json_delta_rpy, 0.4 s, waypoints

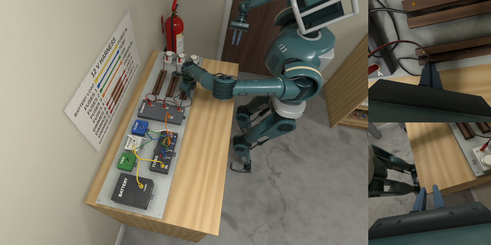R 306 -275 146, 4 62 -78, 100 -9 -2, 17. L 526 115 43, 0 -1 -100, -39 -92 0, 3. Base. Camera 382 909 1019, 11 -52 -85, -98 -22 1

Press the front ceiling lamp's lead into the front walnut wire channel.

{"right": {"position": {"x": 0.5, "y": 0.4, "z": 0.0}}, "left": {"position": {"x": -15.8, "y": 36.0, "z": -3.5}, "rotation": {"roll": 0.3, "pitch": 0.1, "yaw": -22.5}, "grip": 0.00}, "base": {"forward": 0.0, "left": 0.3, "turn_left": 0.0}}
